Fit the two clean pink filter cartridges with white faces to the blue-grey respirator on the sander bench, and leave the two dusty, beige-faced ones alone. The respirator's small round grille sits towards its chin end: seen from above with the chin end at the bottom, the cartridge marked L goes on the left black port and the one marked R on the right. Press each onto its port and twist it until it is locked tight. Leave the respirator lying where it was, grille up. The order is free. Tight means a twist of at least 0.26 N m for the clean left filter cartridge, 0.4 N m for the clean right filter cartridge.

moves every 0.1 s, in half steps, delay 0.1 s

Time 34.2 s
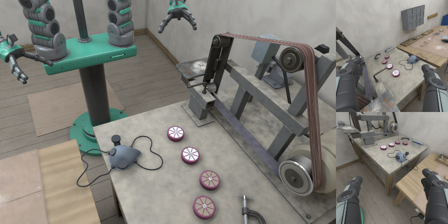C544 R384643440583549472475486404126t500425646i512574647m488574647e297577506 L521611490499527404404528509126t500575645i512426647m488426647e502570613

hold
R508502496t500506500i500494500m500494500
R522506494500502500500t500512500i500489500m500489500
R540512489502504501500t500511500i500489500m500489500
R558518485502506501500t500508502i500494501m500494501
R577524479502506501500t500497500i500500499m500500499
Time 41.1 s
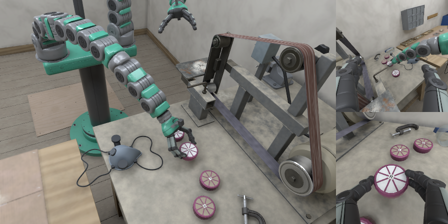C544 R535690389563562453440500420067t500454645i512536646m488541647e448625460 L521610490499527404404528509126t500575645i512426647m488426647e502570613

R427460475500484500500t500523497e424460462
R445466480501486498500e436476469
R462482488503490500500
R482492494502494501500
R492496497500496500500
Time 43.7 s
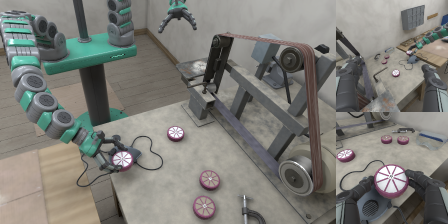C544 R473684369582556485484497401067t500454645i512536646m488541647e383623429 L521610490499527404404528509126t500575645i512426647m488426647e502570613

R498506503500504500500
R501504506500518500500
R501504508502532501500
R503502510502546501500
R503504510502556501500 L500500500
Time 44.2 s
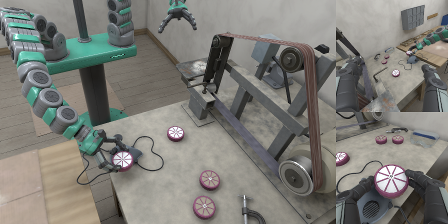C544 R473685370578555470465497406067t500454645i512536646m488541647e387620439 L521610490499527404404528509126t500575645i512426647m488426647e502570613

R502508511500558503500e587478609
R502508511500556503500e603472603
R503506507500554503500e611474592
R505506506500554500500e607478577 L500500500
R504504508499552502500e598478563
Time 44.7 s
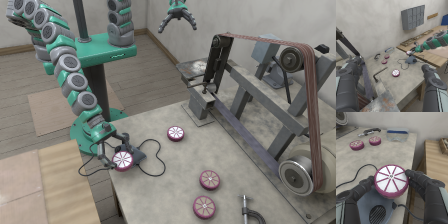C544 R473685370558555440430498429067t500454645i512536647m488541647e405615459 L521610490499527404404528509126t500575645i512426647m488426647e502570613

R503504507500550503500
R505504506500546503500
R505506506500546503500
R506504509502546501500
R506506509502540501500
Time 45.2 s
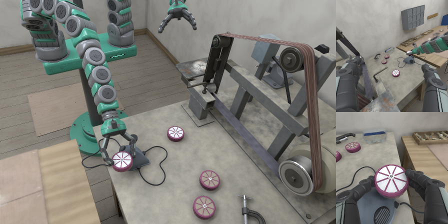C544 R474685371530555422407497463067t500455645i512536647m488541647e425611469 L521610490499527404404528509126t500575645i512426647m488426647e502570613

R505506506502532501500t500522497i500486497m500478496
R503506502502520501500
R502506501500510500500
hold
hold
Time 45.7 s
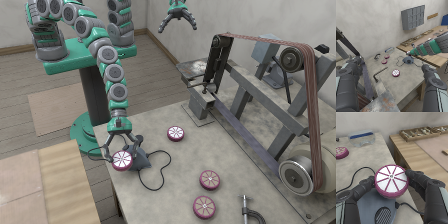C544 R474685372515556418402497481067t500455645i512536647m488542647e433610471 L521610490499527404404528509126t500575645i512426647m488426647e502570613

Rt500519498i500487498m500479497
R502504501t500508499i500494499m500491499
R502502501t500499500i500501500m500500501
R500502500m500501500
R500500500t500498500i500502500m500501500
R499498502t500497500i500502500m500501500
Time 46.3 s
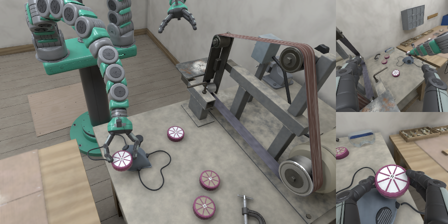C544 R474685372514556418402497481071t500453645i512538647m488545647e434610471 L521610490499527404404528509126t500575645i512426647m488426647e502570613

R497488500t500496500i500504500m500502500
R498476499502498501500t500491500i500516500m500508500
R500456500502492501500t500487501i500521500m500513500
R506444509502488501500t500486501i500520500m500515500
R527456534503480500500t500491500
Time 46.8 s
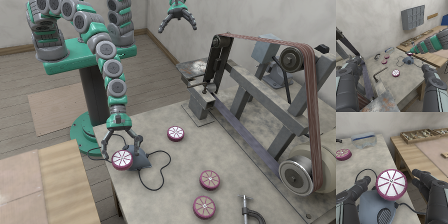C544 R474678372517556419403497478096t500442646i512555647m488555647e433605471 L521610490499527404404528509126t500575645i512426647m488426647e502570613

R553480560504474501500t500497500i500505500
R563500577506472502500
R569510582506472502500
R569514582506472502500
R570516585506470502500
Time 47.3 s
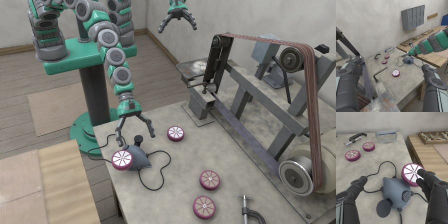C544 R488675389533559427410497456109t500436646i512563647m488562647e434597480 L521610490499527404404528509126t500575645i512426647m488426647e502570613

R570518585506470502500
R570518585506470502500
R571516583504470501500
R569514582506472499500
R569518579507472500500
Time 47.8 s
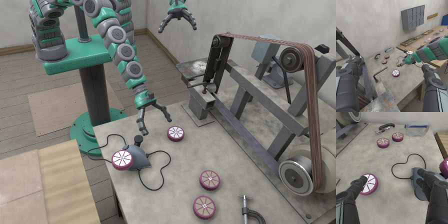C544 R507680411550563440424498434109t500436646i512563647m488562647e439596489 L521610490499527404404528509126t500575645i512426647m488426647e502570613

R566526572506474502500
R552542547504482501500
R536554521503488500500
R520550502
R508534499 L500500500
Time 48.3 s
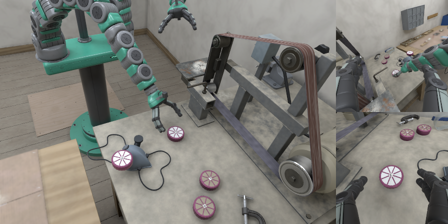C544 R521690424559565452437500423109t500436646i512563647m488562647e445602491 L521610490499527404404528509126t500575645i512426647m488426647e502570613

R502516497
R501506498
hold
hold
R505504496t500503500i500498500m500498500
R511508491t500509500i500493500m500493500
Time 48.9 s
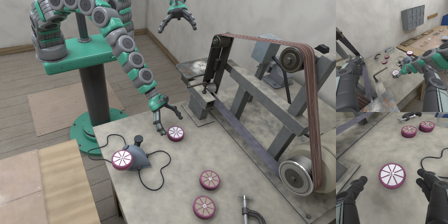C544 R522693424559565452437500423109t500436646i512563647m488562647e446606490 L521610490499527404404528509126t500575645i512426647m488426647e502570613

R519518484t500512500i500489500m500489500
R521524481i500489500m500489500
R518528486t500506500i500489500m500489500
R510526493t500504500i500489500m500489500
R504526498t500505500i500490500m500490500
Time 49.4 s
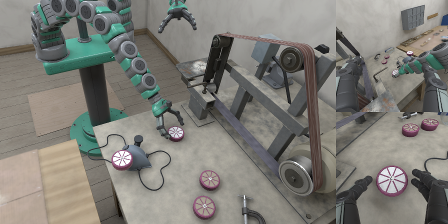C544 R526698420559565452437500423082t500449646i512548647m488548647e448612484 L521610490499527404404528509126t500575645i512426647m488426647e502570613

R501522498t500506500i500496500m500496500
R501512498t500504500i500496500m500497500
Rt500509500i500490499m500490499
Rt500524497i500479497m500479497
Rt500536492i500472494m500471494
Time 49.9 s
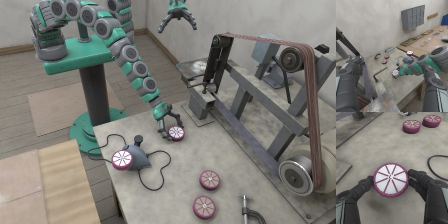C544 R526701420559565452437500423073t500452646i512542647m488542647e448615484 L521610490499527404404528509126t500575645i512426647m488426647e502570613

hold
Rt500537491i500470493m500470493
Rt500535493i500471494m500471494
R502502501t500533494i500472495m500473495
R502496501t500531494i500474495m500474495
R500484500t500530494
R500464497t500529495i500475495m500475496
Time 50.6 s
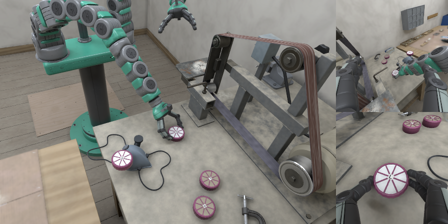C544 R526700420559565452437500423070t500454645i512540647m488540646e448614484 L521610490499527404404528509126t500575645i512426647m488426647e502570613

R492448494500502500500m500476496
R474440489500504500500t500529495
R456438483500506500500
R452444478500506500500
R458458482500504500500
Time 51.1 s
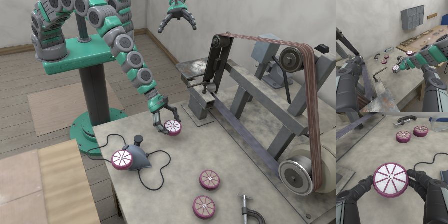C544 R520687417558564450435500424070t500453645i512540647m488540646e444602483 L521610490499527404404528509126t500575645i512426647m488426647e502570613

R469476488502504501500
R480482490
hold
hold
hold
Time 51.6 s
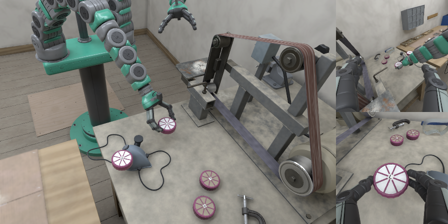C544 R514682414557565450433500426070t500453645i512540647m488540646e437595480 L521610490499527404404528509126t500575645i512426647m488426647e502570613

R491498496500502500500
R478498489500504500500
R458498480499506502500
R439500471499508502500
R422500464500510500500
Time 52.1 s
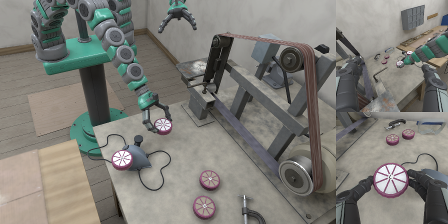C544 R508681411555565447431500428070t500453645i512540647m488540646e437595481 L521610490499527404404528509126t500575645i512426647m488426647e502570613

R414502458500510500500e469498502
R414500458500510500500
R422502464500508500500
R444510475502506501500 L500500500
R471520486502504501500
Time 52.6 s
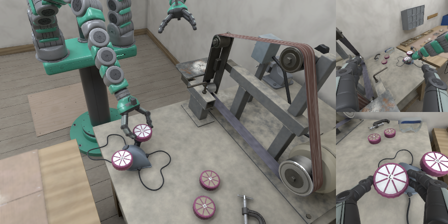C544 R488681401550565443425499434070t500453645i512540647m488540646e430595483 L521610490499527404404528509126t500575645i512426647m488426647e502570613

R489522495
R496520499
hold
R500504500
Rt500528496i500477496m500477496
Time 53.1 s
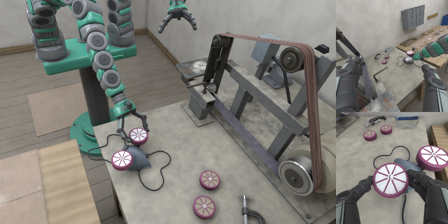C544 R485685400549565442424499435070t500453645i512540646m488540646e429598483 L521610490499527404404528509126t500575645i512426647m488426647e502570613

R500502500
hold
R501502498
Rt500529495i500476495m500476496e502514511
hold
Re501520516
R498502499
Re497520515
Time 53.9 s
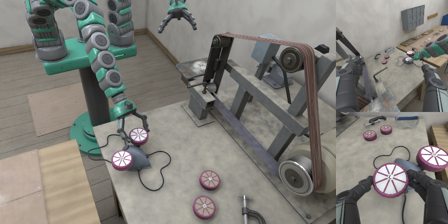C544 R486685400549565442424499435070t500453645i512540646m488540646e430600485 L521610490499527404404528509126t500575645i512426647m488426647e502570613

hold
Re494524515
Rt500518498i500486498m500486498
R500500500t500503500i500498500m500498500
Rt500499500i500501500m500501500
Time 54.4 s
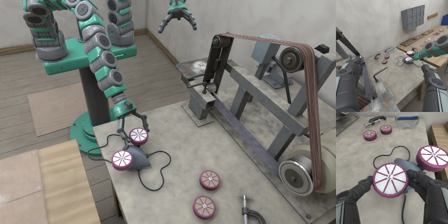C544 R485685400549565442424499435071t500452645i512540646m488540646e429605488 L521610490499527404404528509126t500575645i512426647m488426647e502570613

R500498500t500499500i500501500m500501500
Rt500499500i500502500m500502500
Rt500498500i500502500m500502500
R500494500502498501500t500494500i500510500m500510500
R501488498505496503500i500509500m500509500
R501486498510496507500t500498500i500506500e494450461
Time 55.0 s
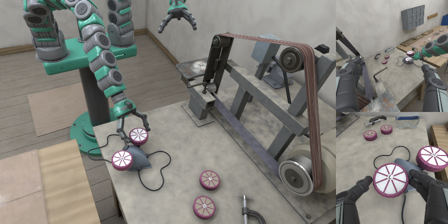C544 R485685400549566443425500434083t500446645i512547647m488547647e429604488 L521610490499527404404528509126t500575645i512426647m488426647e502570613

R503488500512492511500t500502500e489452453
R503488500510484514500
R501490498507478517500
R498492496509478519500
R501492498509470521500
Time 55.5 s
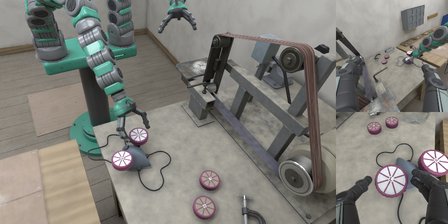C544 R486682400547576455433497426086t500447645i512551647m488551646e426594478 L521610490499527404404528509126t500575645i512426647m488426647e502570613

R502494497509452529500e472496426
R505494496510434534500e474496403
R503500492512430535500e482508391
R500506493512432531500e496530399
R500510493511442525500e508542417
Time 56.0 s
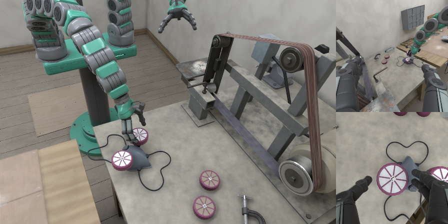C544 R487681400539591483476492403086t500447645i512551647m488551646e421594460 L521610490499527404404528509126t500575645i512426647m488426647e502570613

R502508494511450523500e517550436
R502510497510458520500e526558450
R501508496508468513500e527556463
R501506498506476509500
R500504500503486507500
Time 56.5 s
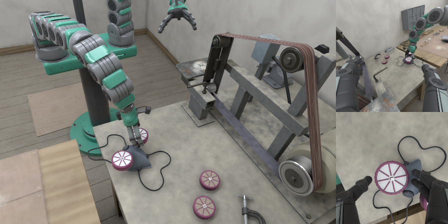C544 R486683399526597503515499401086t500447645i512551647m488551646e425606444 L521610490499527404404528509126t500575645i512426647m488426647e502570613

hold
hold
hold
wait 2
R503500500t500507500i500494500m500494500
R503502500t500512500i500489500m500488500
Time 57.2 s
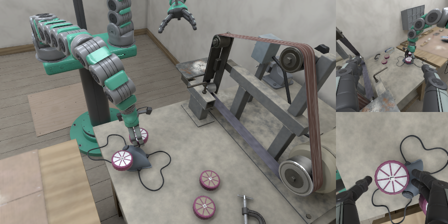C544 R486683399524597504519500402086t500447645i512551647m488551646e427611442 L521610490499527404404528509126t500575645i512426647m488426647e502570613

R501504498t500505500i500497500m500496500
R501502498t500514500i500490500m500490500
Rt500528496i500481498m500481498
R501502498t500537491i500474496m500474496
R500506497
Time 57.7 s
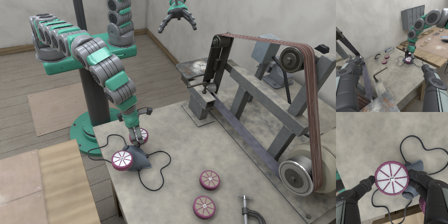C544 R487684399524597505519500402070t500456646i512542647m488543647e427611442 L521610490499527404404528509126t500575645i512426647m488426647e502570613

R499508494500504500500t500538489i500470494m500470494
R498508496500518500500t500537490i500471494m500471494
R498508496500536500500t500536491i500473495m500472495
R497508498500556500500t500534492i500476496m500475496
R494508501500572500500t500533492i500476496m500476496
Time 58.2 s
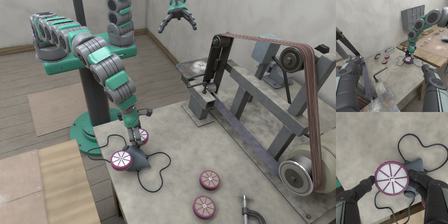C544 R487684399524597501502500400069t500456645i512542646m488542646e427609444 L521610490499527404404528509126t500575645i512426647m488426647e502570613

R493508503500580500500t500532493i500477496
R496508502500582500500i500478497m500477497
R496508502500584503500t500531494
R496508502502584501500m500478497
R496508502500584500500
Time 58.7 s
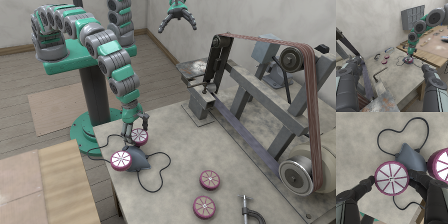C544 R487684399518597484431500427069t500456645i512542646m488542646e432600455 L521610490499527404404528509126t500575645i512426647m488426647e502570613

R496508502500582500500
R497508500500582503500
R498508499502582501500
R497508500500578500500
R498508499500572500500
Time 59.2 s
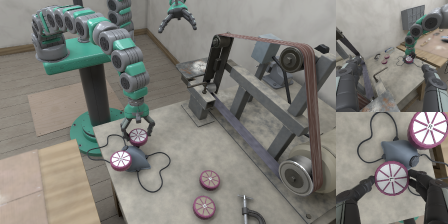C544 R487684399505597476402501483069t500456645i512542646m488542646e439602459 L521610490499527404404528509126t500575645i512426647m488426647e502570613

R498508499500558503500
R496508499500544503500
R496508499500526500500
R496508499500510500500
hold
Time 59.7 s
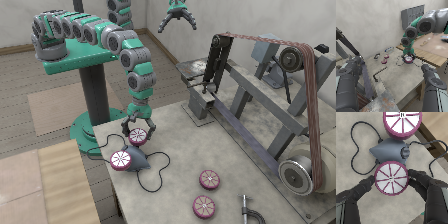C544 R487684399496597476402501521069t500456645i512542646m488542646e445608459 L521610490499527404404528509126t500575645i512426647m488426647e502570613

hold
R496506499t500516498i500489499m500488499 L497506493t500494500i500506500m500506500
R496504499t500501500i500500501m500500501 L493516483502500501500t500489500i500511500m500511500
Rt500499500i500501500m500501500 L487530466502500504500t500489500i500512500m500512500
R497502498t500499500i500502500m500502500 L481540452504500505500t500490500i500511500m500511500
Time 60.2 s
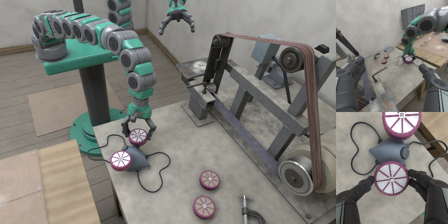C544 R486684399495597476402501521072t500453645i512542647m488543647e445608460 L521613488499527404404527509115t500567646i512435647m488435647e503571612

Ri500502500m500502500 L472554436505498506500t500493500i500504500m500504500
R498496499t500499500i500503500m500503500 L469564426505498506500t500495500i500504500m500504500
R500488500498492499500t500493500i500509500m500508500 L466570421507498507500t500502500i500503500m500503500
R499482502496484495500t500488500i500511500m500511500 L466568424507498507500t500490502i500514501m500514501
R497480498493480493500t500492501 L473552441t500500499i500501500m500501500
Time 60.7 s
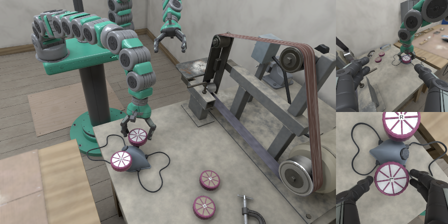C544 R486683399498597474401502516088t500446645i512551647m488551647e443604460 L513630468497532405403520510095t500558647i512446647m488446647e512586593

R494482498493480493500t500497501 L482536460503498502500t500492500i500505500m500505500
R495484497493478495500t500501500 L488528469503498502500t500503498i500495499m500495499
R498480496494478495500 L487524471502498504500
R495484497493478495500 L488526472503498502500
R490486486493472493500 L487532466503498502500t500501500
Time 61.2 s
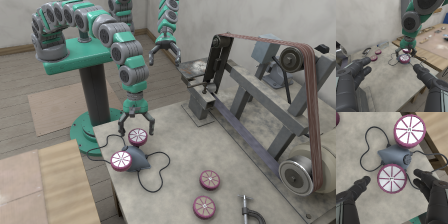C544 R486678398507595470400507498095t500443645i512555647m488555647e438597462 L509637460497534406402517509094t500556645i512445647m488445647e515592586

R485488470493458493500 L481538454504500505500
R480496459492446494500 L478546445504498505500
R475498453489436492500 L473554439504498505500
R474498447487430491500 L470560432504498505500
R474502447484428491500 L468562428504498508500
